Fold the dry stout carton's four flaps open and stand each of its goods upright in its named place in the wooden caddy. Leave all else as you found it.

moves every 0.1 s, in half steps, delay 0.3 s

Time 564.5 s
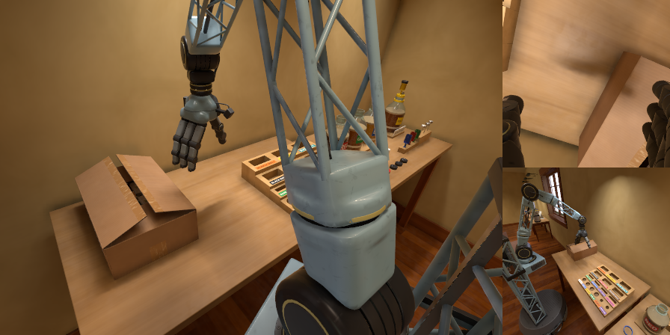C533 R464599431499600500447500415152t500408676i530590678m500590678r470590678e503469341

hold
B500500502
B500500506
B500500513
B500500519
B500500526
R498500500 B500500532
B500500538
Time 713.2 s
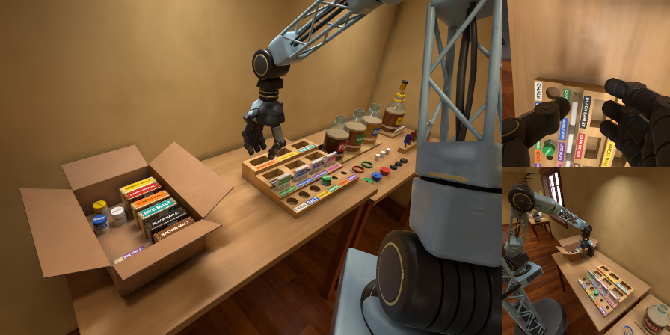C533 R509606446500600500425500567040t500467676i530531678m500531678r470530678e574475371

R367494458500414502500
R367494458500414502500
R367492458500412502500e447546555
R369494458500412502500e443554556
R369494460500414502500e431558552
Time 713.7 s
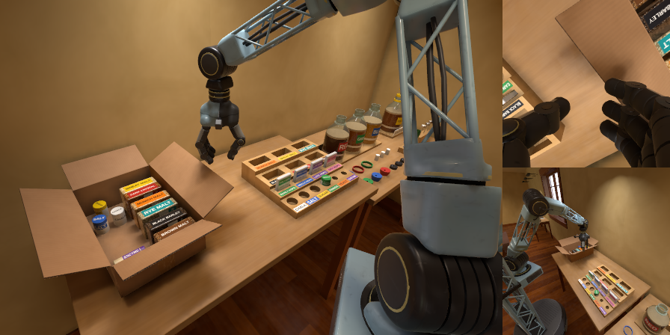C533 R473604435500600500400501492040t500467676i530531678m500531678r470530678e564483383

R365494457500414502500e422560547
R365494455500412502500e413562541
R367496456500412502500e408566535
R367498456500412502500e401570525
R367504458502412502500e394574516
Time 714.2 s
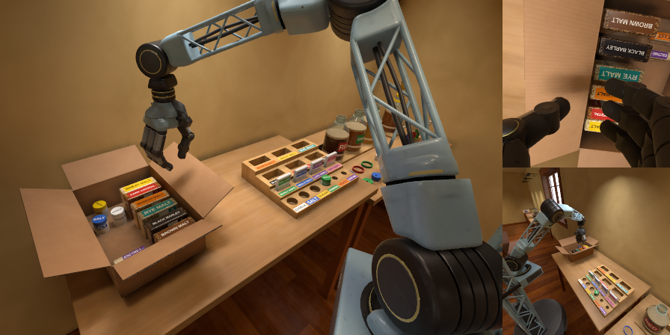C533 R437602423500600500438500422040t500467676i530531678m500531678r470530678e547497397

R371522458502412502500e391580510
R379546459500412502500e392586504
R396576466500418502500e403588501
R421604474502430502500e422588504
R448618484502446502500e448580508
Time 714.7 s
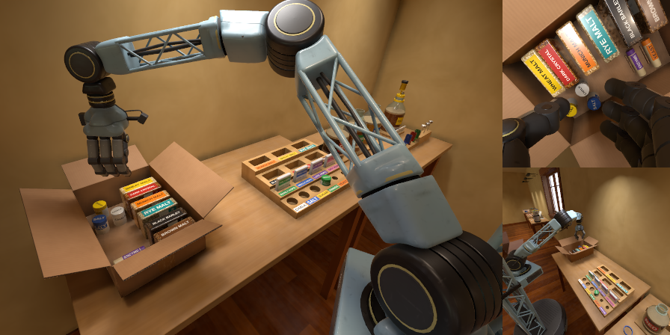C533 R403604411500600499515499401040t500467676i530531678m500531678r470530678e519517403

R473618492502462502500e470568514
R490598498502478502500e488550514
R500570500502488502500e496536514
R502540500500494502500e501518508
R502516500500498502500
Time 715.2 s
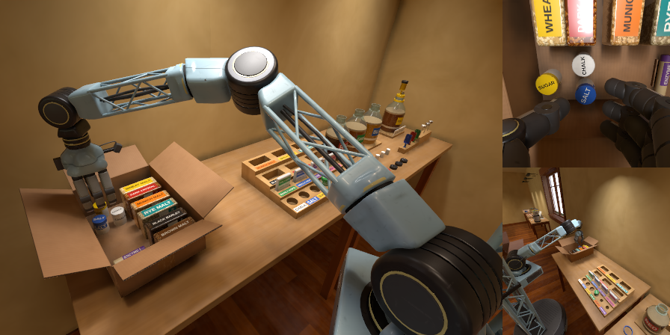C533 R386632406501600500563499422040t500467676i530531678m500531678r470530678e500540404

R502504500
hold
hold
R502512500
R502526500
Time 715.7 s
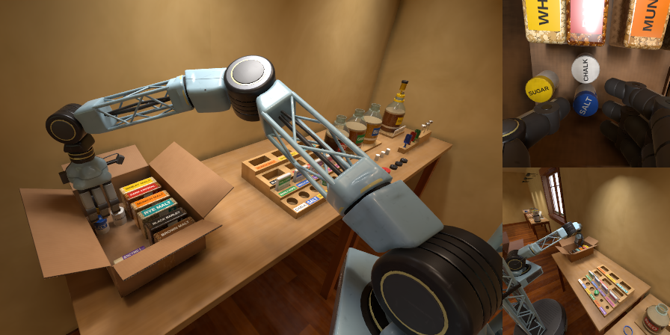C533 R386639406500600500566500425040t500467676i530531678m500531678r470530678e499544406

R502536500
R502538500
R502532498
R500526500
R500514500
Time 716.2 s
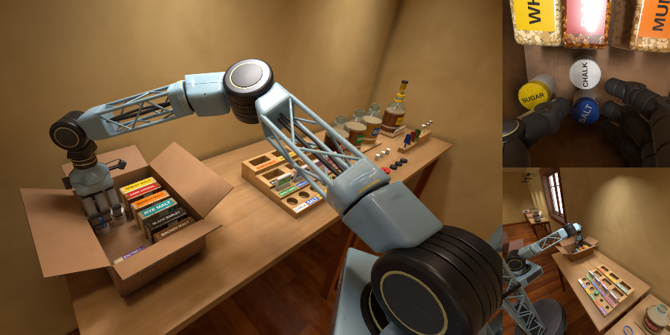C533 R387646406500600500566500425040t500467676i530531678m500531678r470530678e498547406

hold
hold
R500500500
hold
Rt500504500i500496500m500496500r500497500
Rt500505500i500494500m500495500r500495500
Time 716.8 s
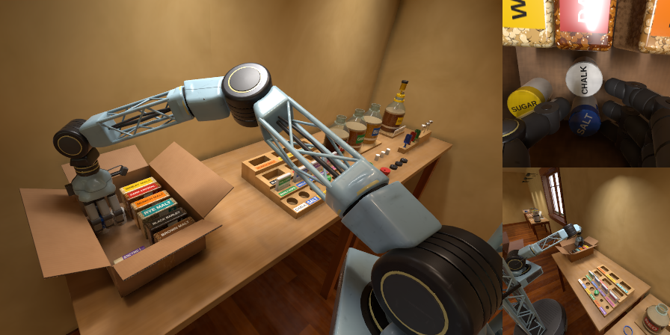C533 R387650406500600500566500425040t500467676i530531678m500531678r470530678e498549407

Rt500505500i500494500m500495500r500495500
Rt500505500i500494500m500495500r500495500
Rt500505500m500495500r500495500
Rt500503499i500499499m500499499r500499499
Rt500505498i500498499m500498499r500498499
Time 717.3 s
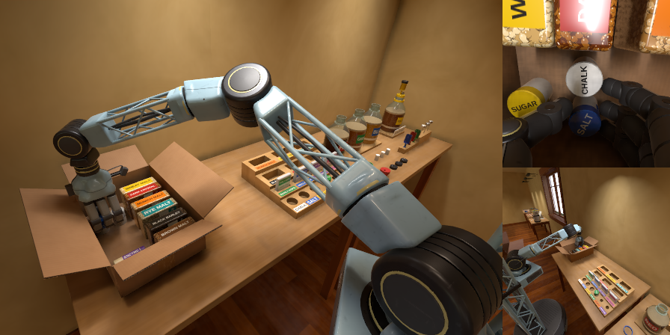C533 R387650406500600500566500425031t500472676i530525678m500526678r470526678e498549407

Rt500506498i500498499
Rt500507498i500497499m500495499r500496499
Rr500495499
hold
hold
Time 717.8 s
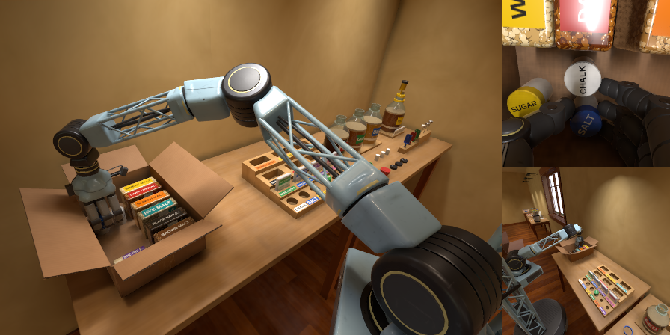C533 R387650406500600500566500425028t500474676i530522678m500525678r470525678e498549407

Ri500499500
R500488500500504500500t500507498m500495499r500495499e506500503
R500466500500510500500
R500434500500516500500
R500402500500524500500
R500380500500530500500e511438481
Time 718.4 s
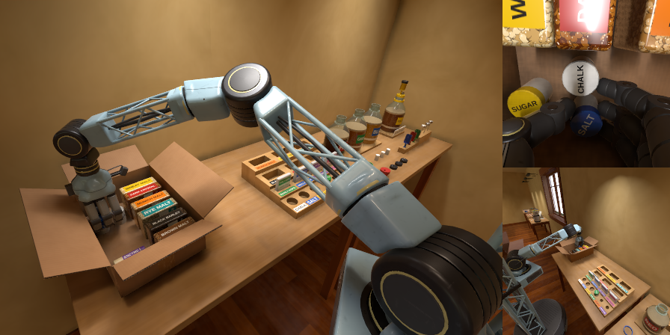C533 R387649406500600500565500424027t500475676i530520677m500525678r470525678e498549407

R502368502500534500500e512436477
R508364503500544498500e516432474
R519364505500556498500e522428473
R535378509500570500500
R552402516500584500500
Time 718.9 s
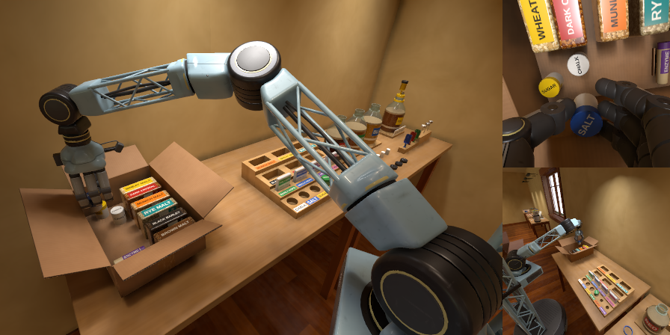C533 R387623406499600500546500411027t500475676i530519677m500525678r470525678e501535403

R566426518500590498500
R574452519500592498500e565434488
R580474522498592500500
R583492525498594500500
R586502523500594498500
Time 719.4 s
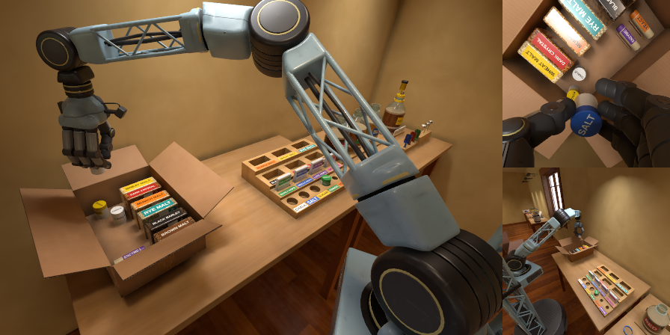C533 R400593410500600501472501404027t500475676i530519677m500525678r470525678e516510396

R588508521500594498500e561444473
R591510524500596500500e561446471
R593512526498598500500e556448466
R591510524498598500500e549450459
R589510524500598498500e543452456
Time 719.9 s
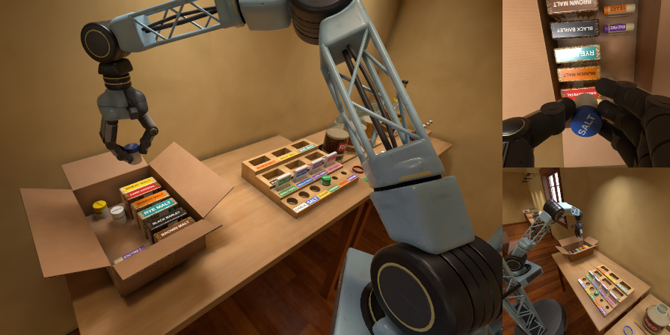C533 R420592415500600501412500452027t500475676i530519677m500525678r470525678e530497391

R591510524500596498500e539456453
R591512524500596500500e535458453
R591512524500598500500e531462454
R591510524500598498500e527466456
R591510524500596498500e523470457
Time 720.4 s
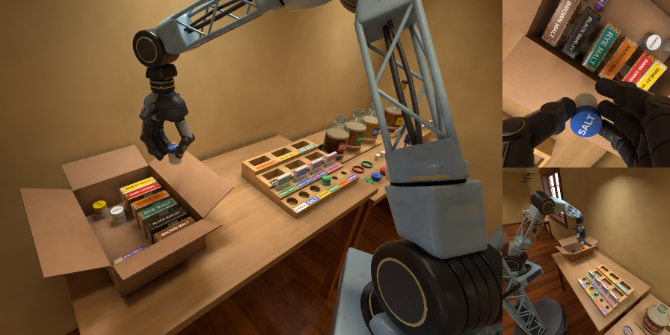C533 R444595422500600500408500539027t500475676i530519677m500525678r470525678e543484380

R592512522500596498500e520474459
R590512522500596498500e520478463
R589512524500598498500e517480466
R591510524500598498500e515482468
R591510524500596498500e514484472
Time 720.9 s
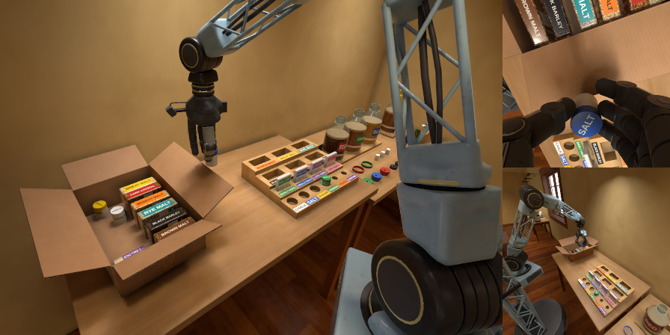C533 R469599428500600500474500597027t500475676i530519677m500525678r470525678e551475368

R591512524500596498500e514488476
R589512524502596498500e511488479
R590512522500598498500
R591510524500598498500
R591512524500596498500
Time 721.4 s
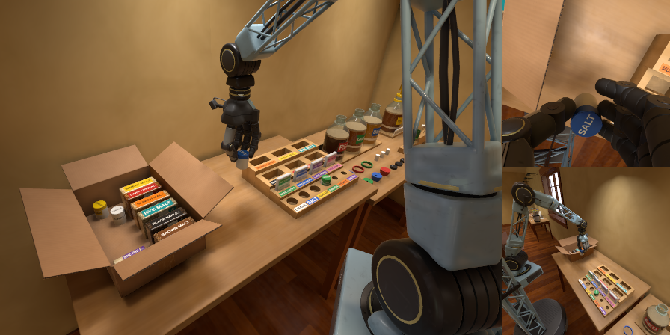C533 R493602435500600500560500580027t500475676i530519677m500525678r470525678e555471360

R589512524500596498500
R590512522502596498500t500505498m500494498r500494498
R591512524502596498500e512500500
R589512524500598498500e513502506
R589518524500598498500e508506511
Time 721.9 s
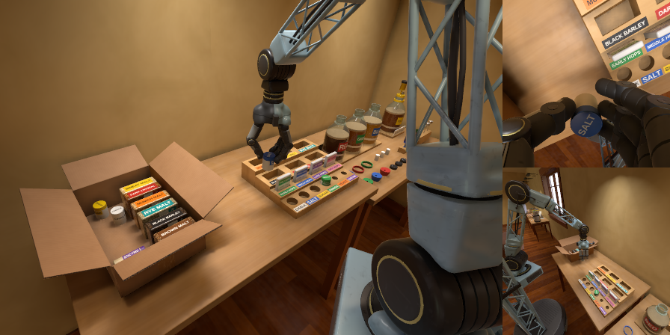C533 R520606442500600499600500493027t500475676i530519677m500525678r470525678e557469357

R586528523500596498500e503508519
R584540521500596498500
R574548517500588498500
R551546512500564498500
R529538506500542498500e480514525
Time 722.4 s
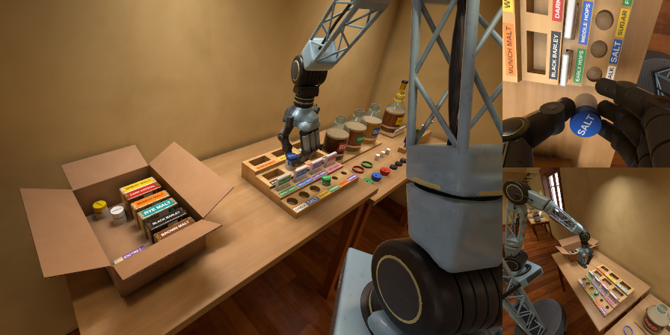C533 R541610448499600500564500423027t500474675i530519677m500524678r470524678e560470359

R519534505500532498500e461514520
R517534505500528498500e446518520
R519538505500530498500e440522523
R519558505502534500500e434534536
R517576505502536500500e432544548
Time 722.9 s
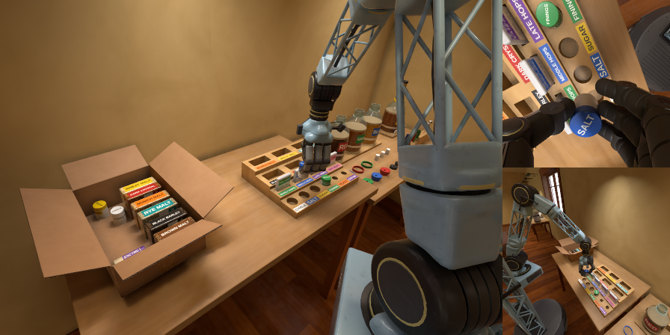C533 R554622451500600499512500401027t500474675i530519677m500524678r470524678e555474367

R512572502500530498500e446542546
R506552501500518498500e469530534
R502526498
R500508498500502500500
hold
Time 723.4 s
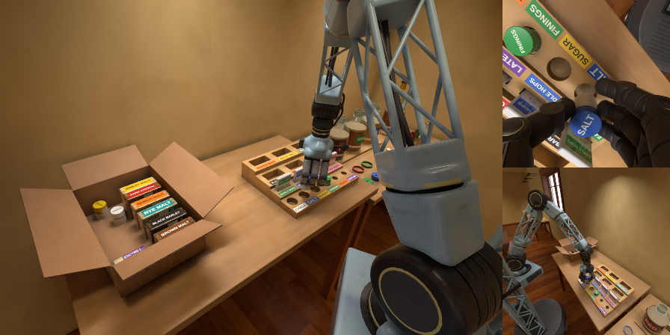C533 R558638452500600500483500401027t500474675i530519677m500524678r470524678e539483377

hold
R502504500498500498500
R504508499499500496500e477512507
R500512500499500496500e471516508
R496514499e477514507
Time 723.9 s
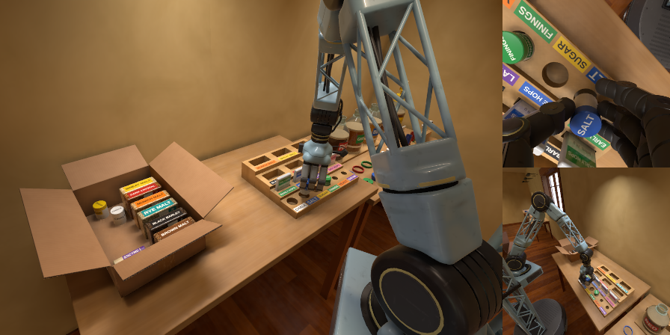C533 R559641452500600500479500402027t500474675i530519677m500524678r470524678e538485380

R494516501e480514509
R494516501e480514509
R496514501e480514509
R500516498e485514508
R504518499e486514510
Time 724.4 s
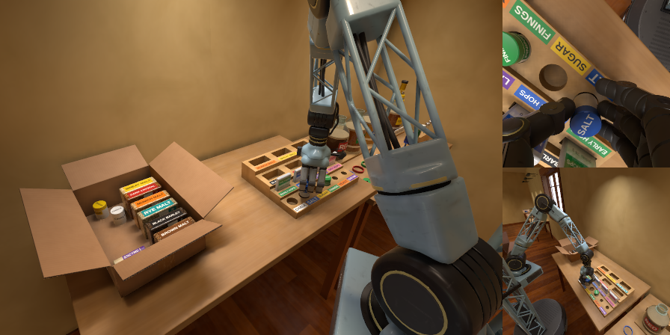C533 R558645452502600498479499402027t500474675i530519677m500524678r470524678e531489382

R504516499e488514510
R502508500e493508507
Re498504502
hold
hold
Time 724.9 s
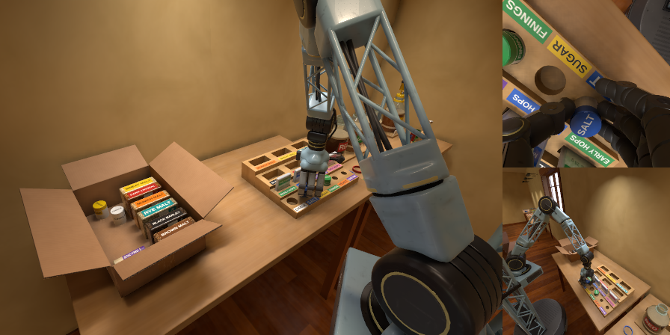C533 R558649452502600498479499402027t500474675i530519677m500524678r470524678e527493384

R500500498t500504499m500496499r500496499
Rt500502500m500499500r500499500e494504501
R500500500t500499500m500501500r500501500
Ri500501500e490504500
Rt500499500i500502500m500501500r500501500
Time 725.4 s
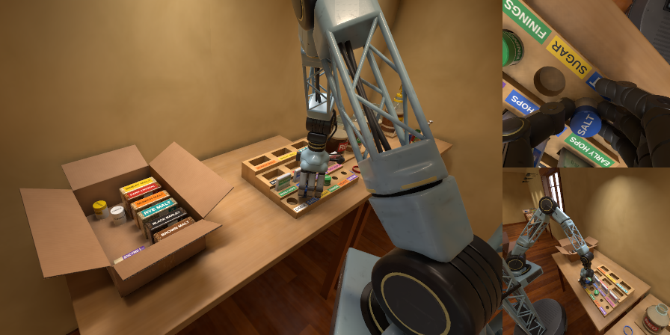C533 R559650452502600498479499402027t500474676i530519677m500524678r470525678e527493384

Rt500499500m500501500r500501500
Rt500497500i500504500m500503500r500503500
Rt500494500i500508501m500505500r500505500
Rt500496500i500508501m500504500r500504500
Rr500502500
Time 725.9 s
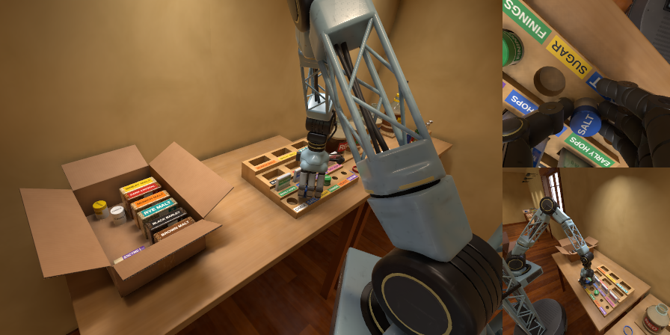C533 R558650452502600498479499402032t500472676i530522677m500526678r470527678e526493384

Rt500499500i500503500
Ri500502500
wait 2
R500480500e488498488
R500462500e473494476
R498456498e468494473
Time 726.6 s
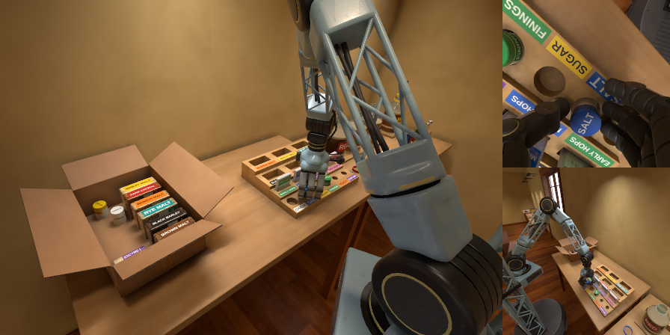C533 R558650452502600498479499402040t500468676i530530678m500530678r470531678e526493384

R500464500e469498477
R502480502e480502487
R500494500
hold
R500500500
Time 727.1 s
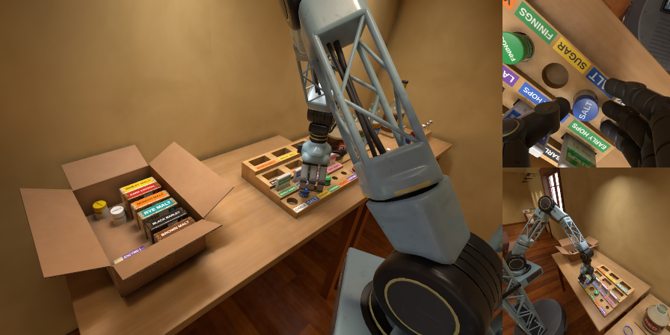C533 R559641452502600499479499402040t500468676i530530678m500530678r470531678e520492379

R500496500500498500500t500498500i500502500m500502500r500501500
R498476500500490500500r500502500
R496454497500480500500
R485428494500456500500
R471416492500432500500
R455422487500416500500
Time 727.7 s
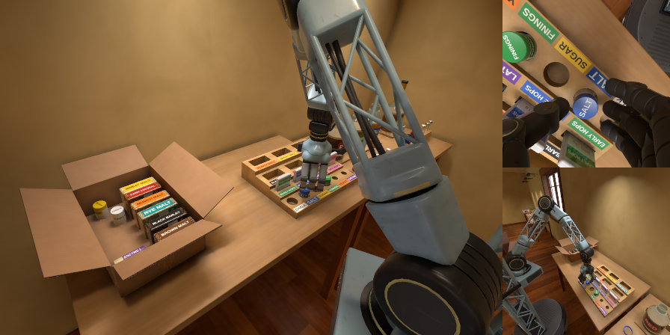C533 R558639452502600499482499402042t500466676i530532678m500532678r470531678e519491377

R446438484498408502500
R440456483498404502500
R438468482500404502500
R434478480500404502500
R434484480498404502500
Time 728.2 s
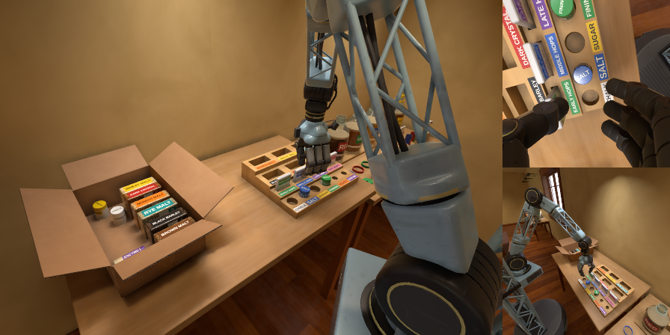C533 R550620449502600500543499410043t500466676i530532678m500532678r470533678e528478362

R432488480498404502500
R432488480498404502500
R433488478498404502500
R432488480498404502500
R432488480498404502500
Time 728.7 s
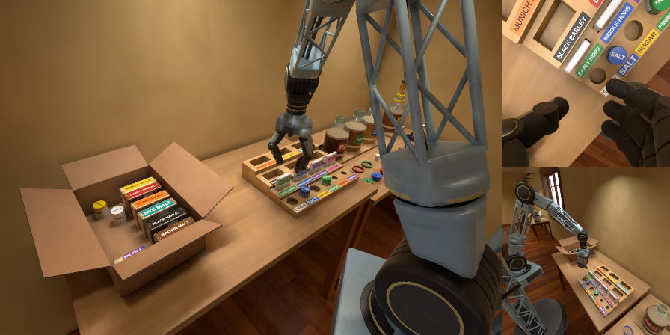C533 R530614444501600501599499487043t500466676i530532678m500532678r470533678e536471353

R432488480498404502500
R430488479498404502500
R432488480498404502500
R432488480498404500500
R432488480498404500500
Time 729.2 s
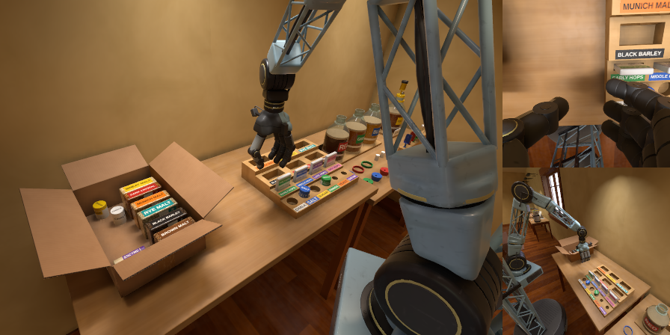C533 R514611438500600501578499563043t500466676i530532678m500532678r470533678e538470351

R430490479500402502500
R432490480500402502500
R434488480498404502500e505502509
R432488480498404502500
R432490480498404502500
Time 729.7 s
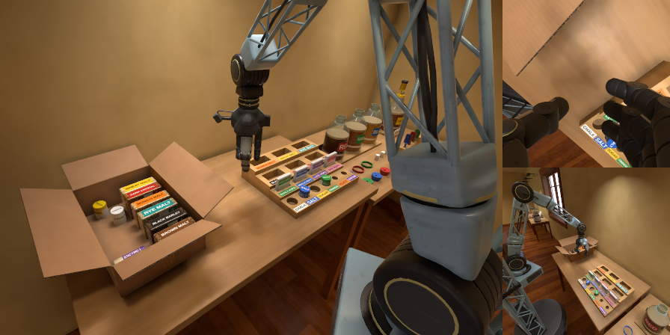C533 R494607432500600500490500599043t500466676i530532678m500532678r470533678e538470350

R430488479500404500500
R430488479500404502500
R432488480498404502500
R434490480498404500500
R432490480496404499500
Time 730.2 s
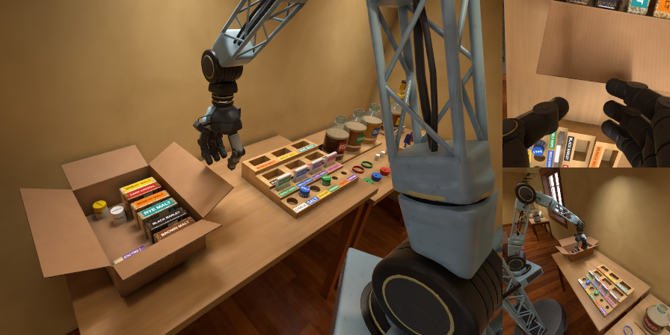C533 R476604426501600500416500554043t500466676i530532678m500532678r470533678e537471353

R430488479494404499500
R432488482494404499500
R432490482494404499500
R430490479492404499500
R430488479494404497500
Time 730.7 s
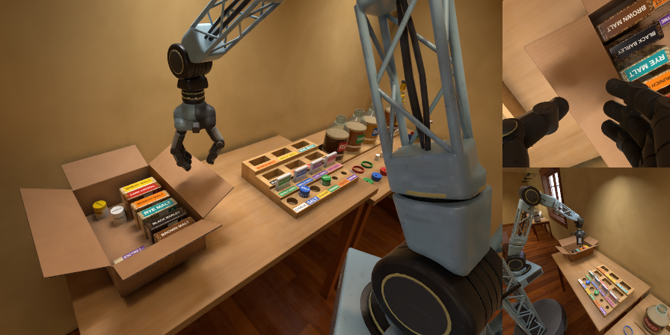C533 R457601421502600498405501468043t500466676i530532678m500532678r470533678e533475359

R430490479497404493500
R431494477497404491500
R430500479500404490500
R436506480500404490500
R439514479500406490500
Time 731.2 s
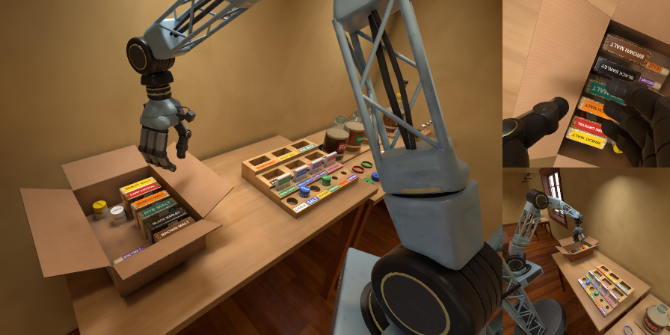C533 R439598415509600498466501406043t500466676i530532678m500532678r470533678e524482367

R446532482502412490500e464534523
R458546485501424492500
R475548490501446494500
R489542494502468498500
R498526498502486500500
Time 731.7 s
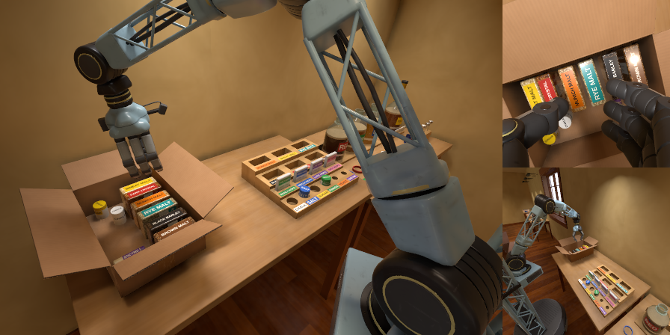C533 R425601411516598508542501409043t500466676i530532678m500532678r470533678e515490372

hold
hold
hold
R484512502498506502500t500502500i500499500m500498500r500498500
R465524503497510506500
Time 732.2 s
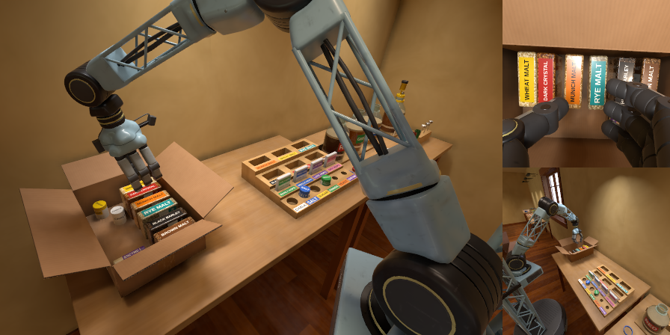C533 R421610410516598514566500425043t500466676i530532678m500532678r470533678e511494374

R442544507495518509500t500506498i500497499m500497499r500497499
R428556507492522513500t500501500i500499500m500499500r500499500
R412570509492526515500t500499500
R408578508492528515500m500501500
R418576506494526515500
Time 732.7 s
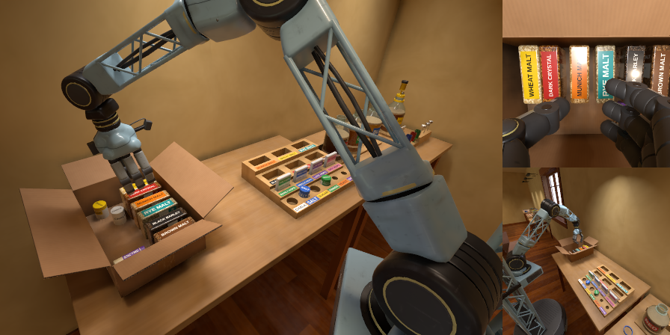C533 R412616410512599509558500418038t500469675i530531678m500530678r470530678e504502379

R434570506494522513500
R459556502497514510500
R480542501499508508500
R494522501
hold
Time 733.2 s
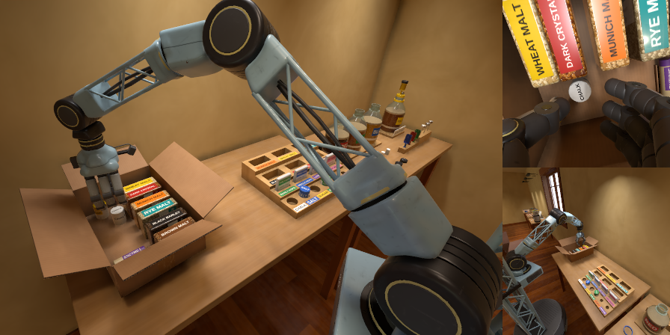C533 R391635412503600500538499408040t500467676i530531678m500531678r470530678e491520384

R500500500
hold
hold
hold
R500512502
